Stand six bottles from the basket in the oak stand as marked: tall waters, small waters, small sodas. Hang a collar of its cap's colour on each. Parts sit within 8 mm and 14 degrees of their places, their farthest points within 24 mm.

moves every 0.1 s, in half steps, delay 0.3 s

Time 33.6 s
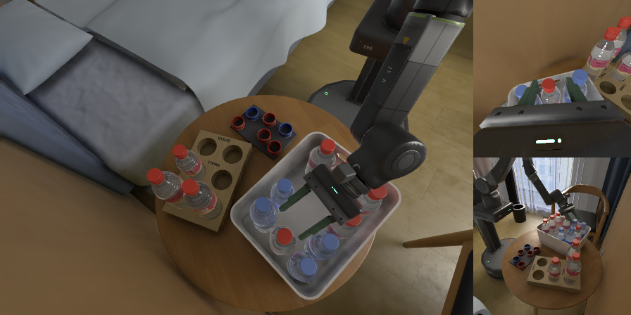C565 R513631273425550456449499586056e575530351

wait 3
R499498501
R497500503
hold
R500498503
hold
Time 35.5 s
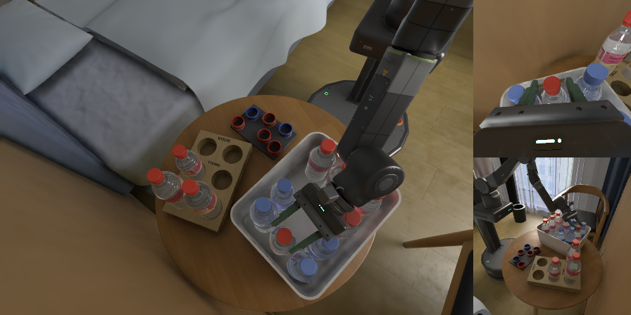C565 R507642268425550456449500586056e570540346

hold
hold
hold
hold
R501488501500500500497
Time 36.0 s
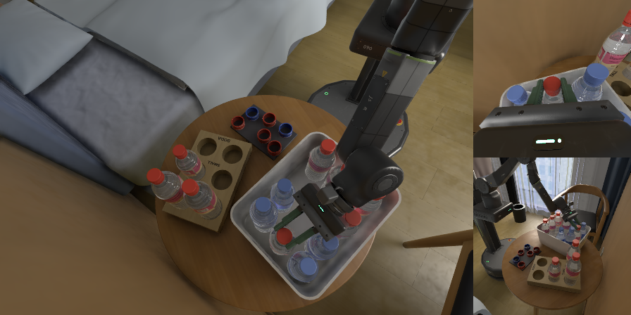C565 R507642268425550456449500586033e570540346

R501474501
R501448501
R500426503
R500406503
R501394501
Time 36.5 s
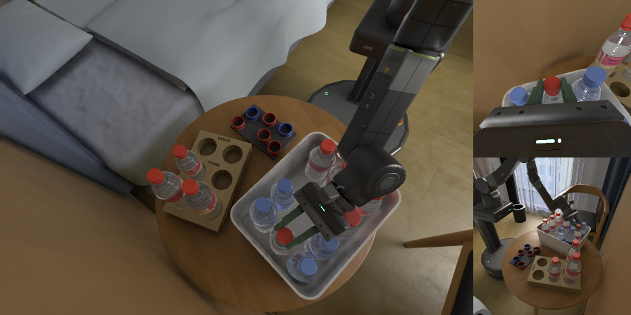C565 R507638268426550456449500586033e570538347

R501388501
R500386503
R500386503
R500388503
R492392512
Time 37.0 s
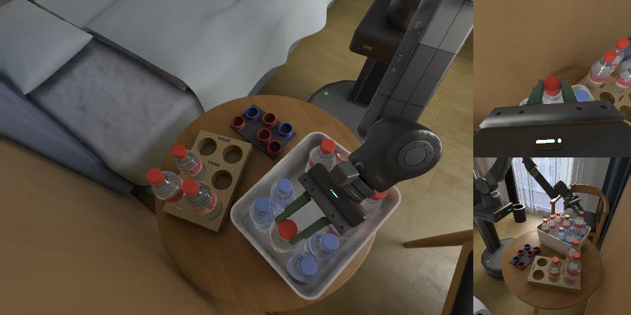C565 R507612268426550456449500586033e578523355

R479398527500502500500
R458418549499508501500
R441440568500512503500
R429464579501516501500
R426478585500520500500
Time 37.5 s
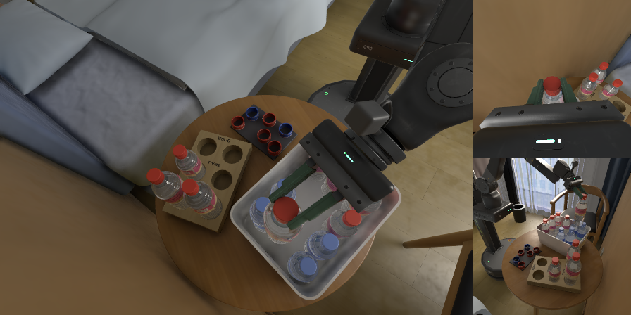C565 R504583272425550456450501587033e585510366

R424490586499522501500
R426502585499522501500
R429522582501520501500
R435540577501518501500
R445562567500514500500
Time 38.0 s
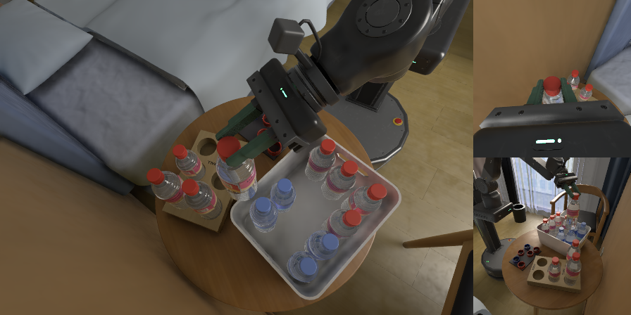C565 R481577297418550472468501595033e579506377

R455578555499510501500
R467592541499508501500
R476598530500506500500
R485602522
R491602517
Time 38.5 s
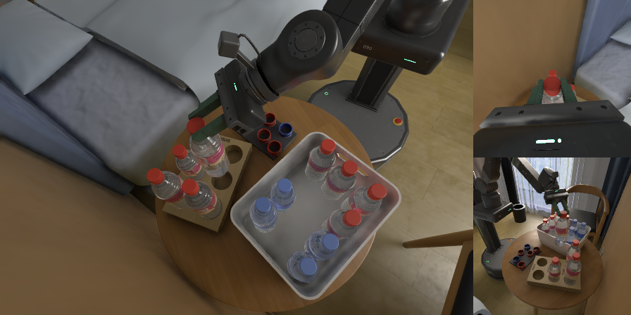C565 R467593313415550481479500598033e569510378

R494592511
R498576504
R501552501
R503530503
R503510503
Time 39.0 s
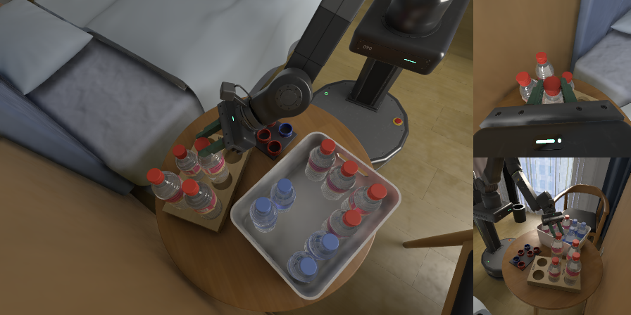C565 R463621317415550483481500598033e555523373

hold
hold
hold
hold
R504496499
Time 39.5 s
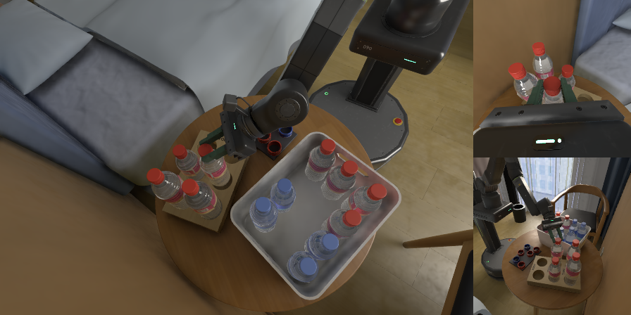C565 R463627317415550483481500598033e551528372

hold
R504496499
hold
hold
R503496503
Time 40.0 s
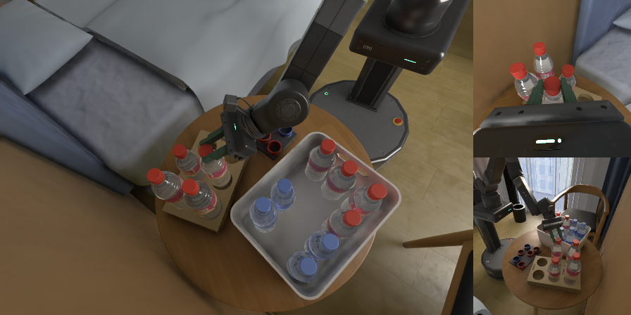C565 R463627317415550483480500598033e552528371

R503498503
R503506503
R503514503
R503518500
R503520500
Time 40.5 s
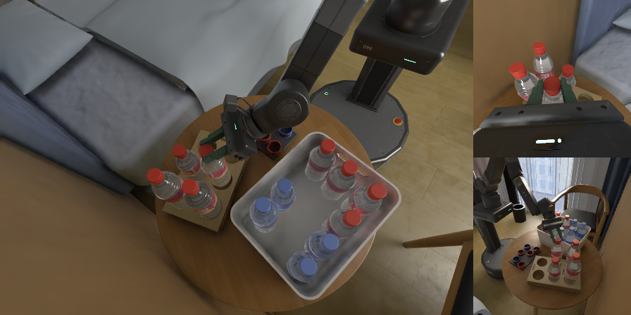C565 R463628317415550483480500598033e551529371

R503522500
R503524500
R503530500
R504530502
R501520501
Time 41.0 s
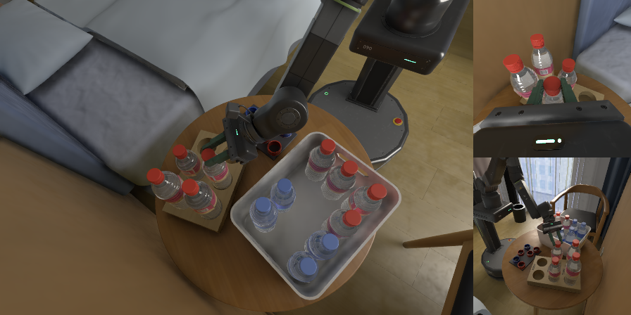C565 R463634317415550483480500598033e549532370

R501512501500500500524
R503504500
hold
hold
R501500501
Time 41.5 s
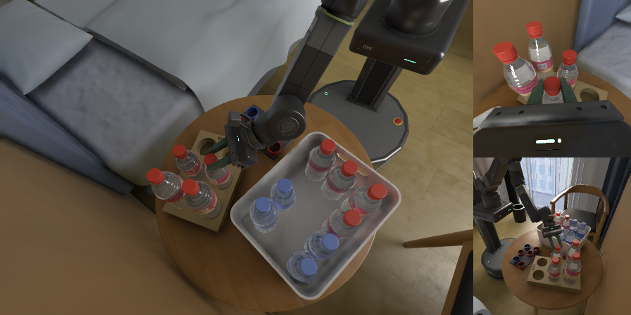C565 R463641317415550483481500598044e547537368

hold
hold
hold
hold
hold
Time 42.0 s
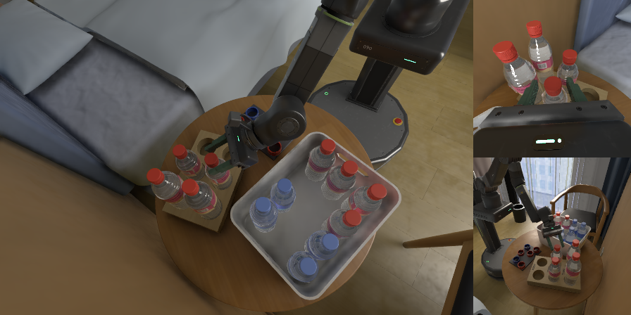C565 R463641317415550483480500598057e546537368

hold
hold
R510490502
R521480502
R544470497500498500500
R567466493500496500500
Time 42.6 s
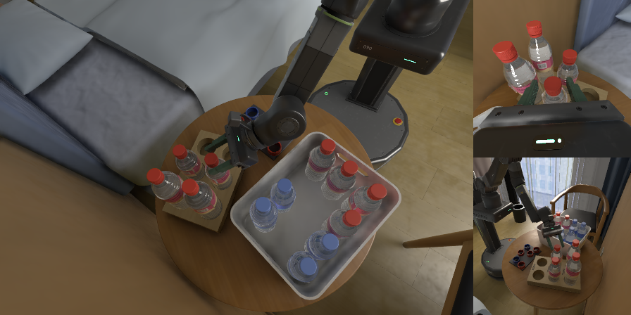C565 R464640317415550483480500598057e547536368

R586468483500492500500
R597478475501488499500
R602488471502484496500
R602494471502482496500
R600498470500482497500
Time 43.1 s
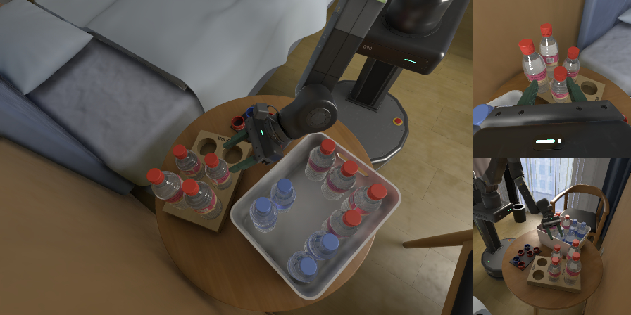C565 R480633314416550479476500597057e555528368

R598502467500482497500
R586506469501486499500
R569508474501490499500
R545512480500494497500
R520512487
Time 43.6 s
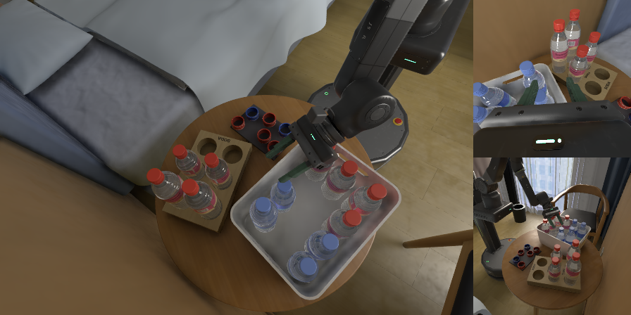C565 R510633305422553466459500591057e569520364

R506506495
hold
hold
hold
hold
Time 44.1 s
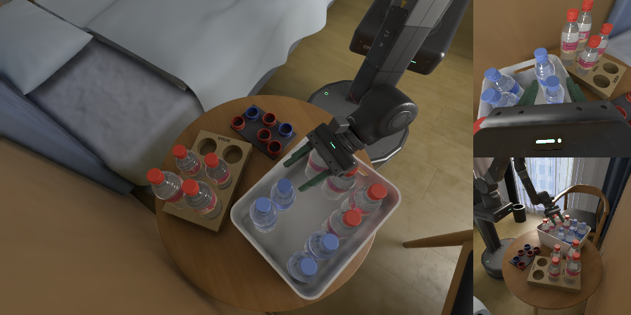C565 R516635301424554464457500590057e572522361

R500500503
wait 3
R494508497
R487518495
R479532492
R476538489500498500500
R481532491
R487518495500500500474
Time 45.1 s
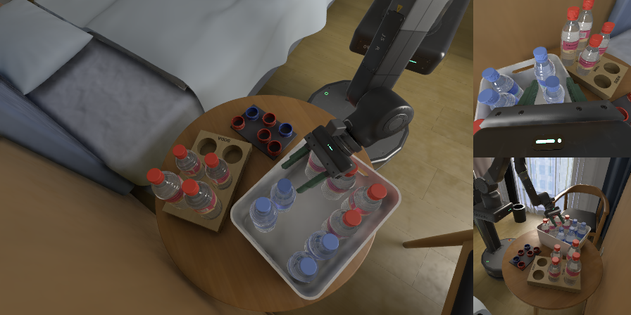C565 R514639301424554464457500590057e569525359

R496506498
R500502500
hold
hold
hold
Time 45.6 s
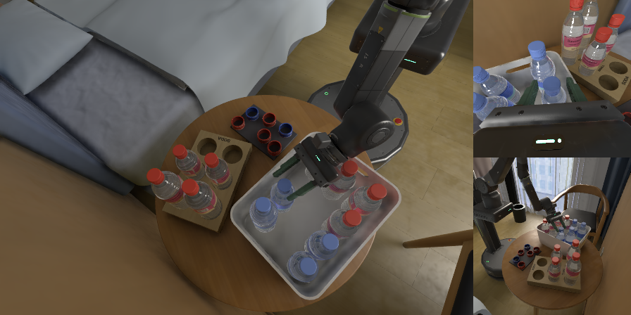C565 R510645299424554464457500590057e566530356

hold
hold
R501488501499500501497
R501474501
R501450501
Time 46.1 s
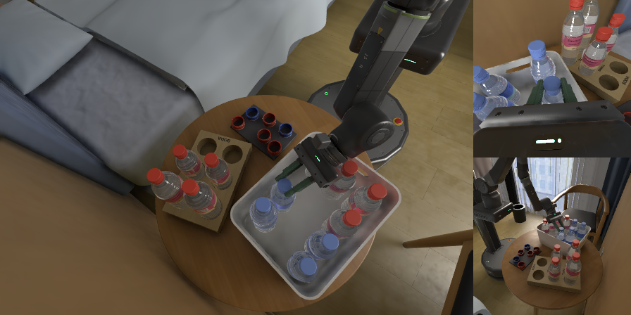C565 R510645299424554464457500590034e566530356

R503428503
R503408503
R501396501
R499390501
R494390505
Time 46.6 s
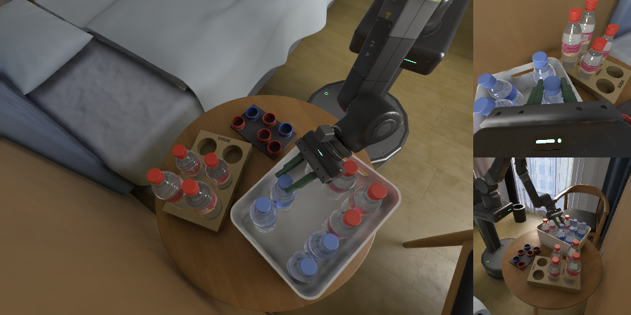C565 R510635299424554463457500590034e569523361

R481394518500502500500
R466402531500504500500
R447418546500508500500
R433436557500514503500
R421456565500518503500
